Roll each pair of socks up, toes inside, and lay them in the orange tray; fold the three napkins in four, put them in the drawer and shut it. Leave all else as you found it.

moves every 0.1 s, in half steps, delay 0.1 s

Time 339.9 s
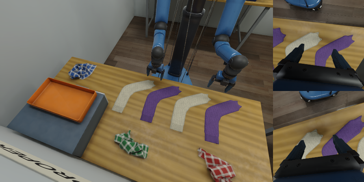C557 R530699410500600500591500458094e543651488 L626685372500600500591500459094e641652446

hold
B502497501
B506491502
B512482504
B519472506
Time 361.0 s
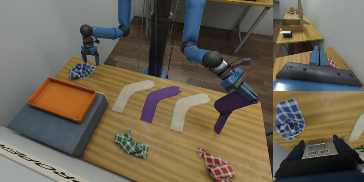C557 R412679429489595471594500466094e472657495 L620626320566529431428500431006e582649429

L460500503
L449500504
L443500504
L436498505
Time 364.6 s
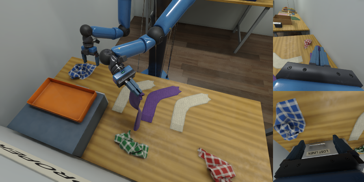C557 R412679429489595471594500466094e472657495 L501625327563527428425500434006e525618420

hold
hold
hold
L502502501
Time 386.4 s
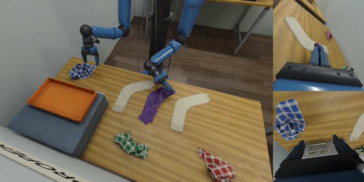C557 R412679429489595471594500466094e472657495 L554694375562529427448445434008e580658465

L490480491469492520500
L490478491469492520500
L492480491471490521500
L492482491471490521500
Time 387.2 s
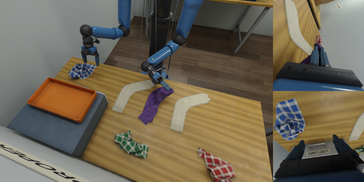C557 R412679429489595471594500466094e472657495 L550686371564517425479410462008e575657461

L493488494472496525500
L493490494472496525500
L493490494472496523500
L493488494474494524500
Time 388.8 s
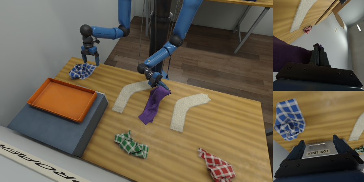C557 R412679429489595471594500466094e472657495 L545680366565506425552424539007e569656457

L495498494476498526500
L495498496479498523500
L495496496481498522500
L497498497485498515500
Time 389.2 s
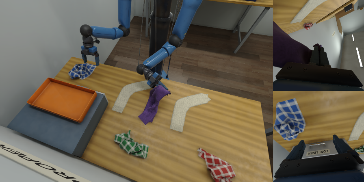C557 R412679429489595471594500466094e472657495 L544680365566505425564443552007e567655455

L500498500491500508500
L500500500497500503500
L500500500
hold
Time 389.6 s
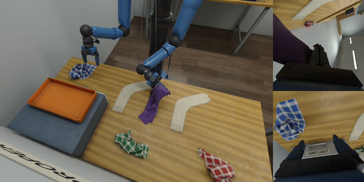C557 R412679429489595471594500466094e472657495 L543679365566505425566449555007e567655455

hold
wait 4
L499498502496500505500
L499498502493498509500
L498498499490498514500
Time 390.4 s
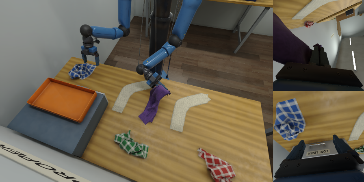C557 R412679429489595471594500466094e472657495 L543679365566505425567451556007e567655455

L496498499486496521500
L496498501482496526500
L494496500479494529500
L494496500479494529500
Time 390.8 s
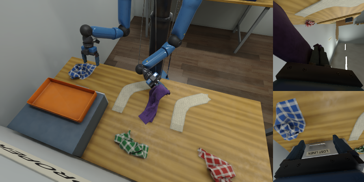C557 R412679429489595471594500466094e472657495 L542679365567507426572469562007e566655454

L494496498479494529500
L494498498479496529500
L494498500477496531500
L494496500477494531500
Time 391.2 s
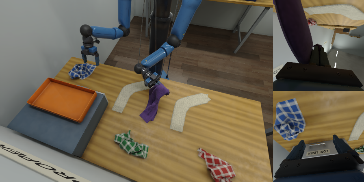C557 R412679429489595471594500466094e472657495 L541679365568511427573497568007e564654453

L494496500479494529500
L494496500479494529500
L494496498479496529500
L494496498477496529500
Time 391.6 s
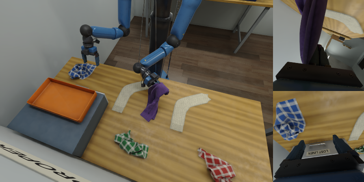C557 R412679429489595471594500466094e472657495 L539678365568514428568524570007e563654453

L494498498477494529500
L494496498475494528500
L494496498476494526500
L494496498476494526500
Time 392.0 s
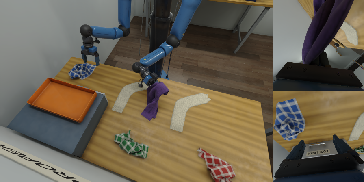C557 R412679429489595471594500466094e472657495 L538677364568516428557550565007e562654452

L494496498474494526500
L494494498474494526500
L495494496476494526500
L495496496475494528500
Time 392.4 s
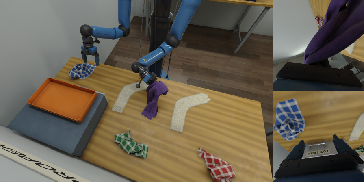C557 R412679429489595471594500466094e472657495 L537676364568516429542572556007e561653452

L494496498474494526500
L494496498477496522500
L496496499481496522500
L498496499487498515500
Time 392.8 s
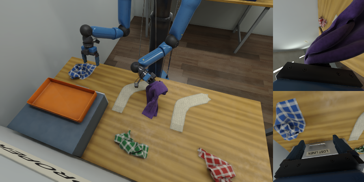C557 R412679429489595471594500466094e472657495 L536676363568516428525587543007e560653451

L498498499491498508500
L500500500
L500500500498500501500
hold
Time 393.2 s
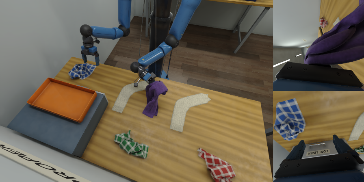C557 R412679429489595471594500466094e472657495 L535675363568516428520590538007e560653451

hold
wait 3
L499494498499502502500
L495486494499508504500
L491476487496516505500
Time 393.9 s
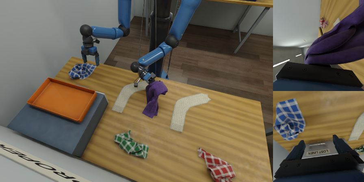C557 R412679429489595471594500466094e472657495 L535675363567516428519591538007e560653451

L487466482493522504500
L483458479492526506500
L480456476491532508500
L479462473489534509500
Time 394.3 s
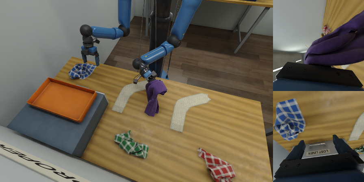C557 R412679429489595471594500466094e472657495 L532668359555515418521593531007e565655454

L479470473489534509500
L476478474491534510500
L478484475491534508500
L478486477490534507500
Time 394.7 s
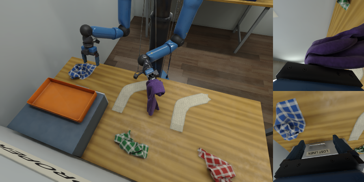C557 R412679429489595471594500466094e472657495 L527661353531513406521596520007e572656458

L476486476489534509500
L476488476491534510500
L478488477491534510500
L477488479489534509500
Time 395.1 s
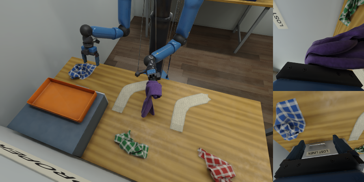C557 R412679429489595471594500466094e472657495 L522659348506507400518598508007e577657461

L477486479489534509500
L477486479491534508500
L476486481491534508500
L479490486494530513500
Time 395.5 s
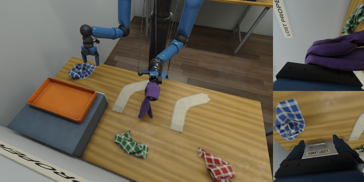C557 R412679429489595471594500466094e472657495 L517656343480500402512599497007e579657462

L484494489499526516500
L488500492505518520500
L491504495511510526500
L494508500516506530500
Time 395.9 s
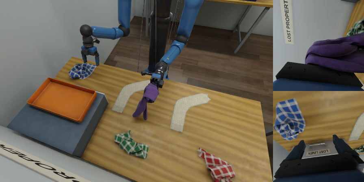C557 R412679429489595471594500466094e472657495 L513655340462495408499600495007e579657461

L496510501518506530500
L495510503518504530500
L495510503518504530500
L493510502521504529500
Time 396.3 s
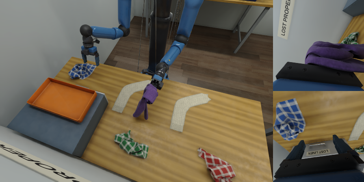C557 R412679429489595471594500466094e472657495 L512657340459498409477597509007e579657461

L493510502521504529500
L493508504520504531500
L492508506518504530500
L492506506518504530500
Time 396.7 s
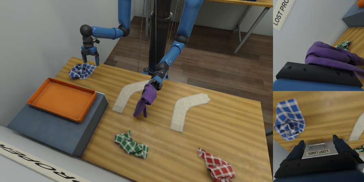C557 R412679429489595471594500466094e472657495 L510659341456503410456587524007e579657461

L490506505520504531500
L490506505520502531500
L490506505518502530500
L490504505518504530500
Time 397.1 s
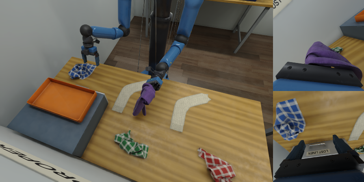C557 R412679429489595471594500466094e472657495 L508661342453505412438570537007e579657461

L490504507520504531500
L490502507521504529500
L490502507520504531500
L490500507518504530500
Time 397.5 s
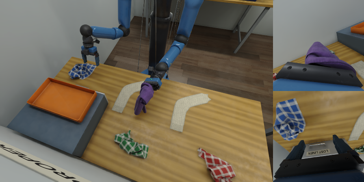C557 R412679429489595471594500466094e472657495 L506662343449507414426548547007e579657461

L490500507518504530500
L490500507520504531500
L490500507520504531500
L490498507518504530500
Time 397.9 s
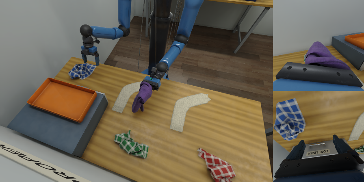C557 R412679429489595471594500466094e472657495 L504662345445507417419522555007e579657461

L490496507519504528500
L490496507519504528500
L490494507520504531500
L490494507520504531500
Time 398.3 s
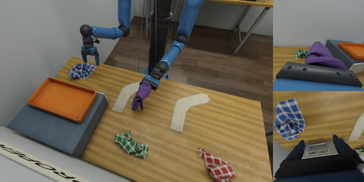C557 R412679429489595471594500466094e472657495 L502662346441506419419496558007e579657461

L492494506518504530500
L492494506517504528500
L494494507514504523500
L494494505510502515500
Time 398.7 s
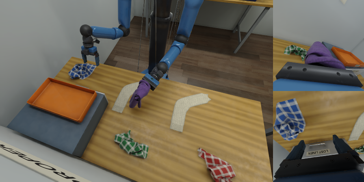C557 R412679429489595471594500466094e472657495 L500660348438504422425469558007e579657461

L498496501507500510500
hold
hold
hold
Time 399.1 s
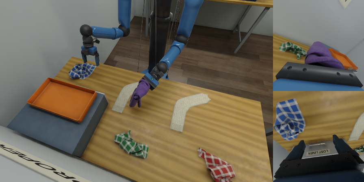C557 R412679429489595471594500466094e472657495 L499660348437503422428460557006e579657461

hold
hold
hold
hold
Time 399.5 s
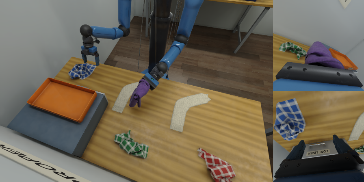C557 R412679429489595471594500466094e472657495 L499660348437503422428460557006e579657461

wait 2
L499500502503502503500
L499502502506502508500
L501504504511500513500
L503504505513500518500
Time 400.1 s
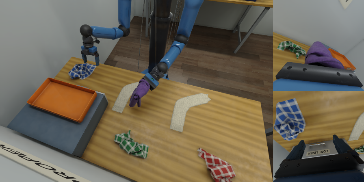C557 R412679429489595471594500466094e472657495 L499660348436503423430455556006e579657461

L502504507518502524500
L502506507521502527500
L502508507521502529500
L502508507521502529500
